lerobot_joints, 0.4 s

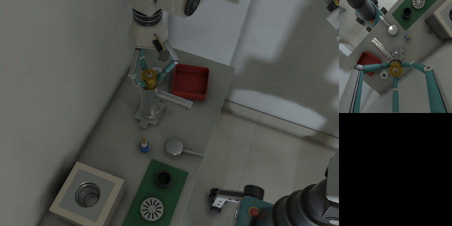R joints 111 38 -92 111 105 -93 60, 549 -105 177, 0 0 -100, 97 23 0, 34, tips 0 -23 198, 20 13 198, -21 12 199. Torso joints 313. Base. Camera 369 355 840, 13 -49 -86, -95 -31 4
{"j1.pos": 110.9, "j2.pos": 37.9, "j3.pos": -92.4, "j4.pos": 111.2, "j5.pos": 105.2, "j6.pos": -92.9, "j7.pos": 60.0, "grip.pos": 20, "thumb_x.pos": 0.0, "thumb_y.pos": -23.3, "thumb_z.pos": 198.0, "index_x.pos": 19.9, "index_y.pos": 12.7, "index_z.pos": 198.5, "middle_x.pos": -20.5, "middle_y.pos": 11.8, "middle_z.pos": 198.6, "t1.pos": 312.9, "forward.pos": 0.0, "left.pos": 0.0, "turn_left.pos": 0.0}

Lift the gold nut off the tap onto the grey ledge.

{"j1.pos": 107.2, "j2.pos": 37.8, "j3.pos": -88.0, "j4.pos": 111.1, "j5.pos": 103.6, "j6.pos": -96.1, "j7.pos": -3.8, "grip.pos": 11, "thumb_x.pos": 0.0, "thumb_y.pos": 0.9, "thumb_z.pos": 190.0, "index_x.pos": -12.2, "index_y.pos": -8.2, "index_z.pos": 183.5, "middle_x.pos": 13.3, "middle_y.pos": -7.7, "middle_z.pos": 183.6, "t1.pos": 313.5, "forward.pos": 0.1, "left.pos": 0.0, "turn_left.pos": 0.0}
